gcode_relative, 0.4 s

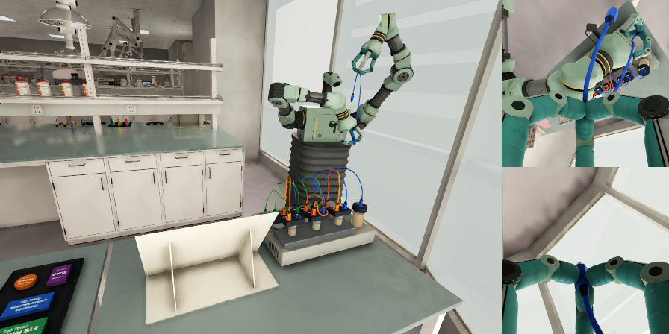R 381 43 386, -4 54 -84, -7 84 55, 8, tips 0 -15 131, 8 5 131, -11 5 131. L 347 17 717, 4 -42 -91, -8 90 -42, 0, tips 0 7 133, 7 -4 132, -7 -5 134. Base. Camera 1558 -582 658, -94 8 -33, 7 100 4

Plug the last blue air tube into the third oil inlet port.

T1 G91 G1 X0.2 Y0.0 Z0.0 A0.0 B0.0 C0.0 S0.0
T2 G91 G1 X0.2 Y0.0 Z0.0 A0.0 B0.0 C0.0 S12.7
T2 M100 (middle) -0.2 1.2 -0.3
M100 (base) 4.9 -59.0 8.7
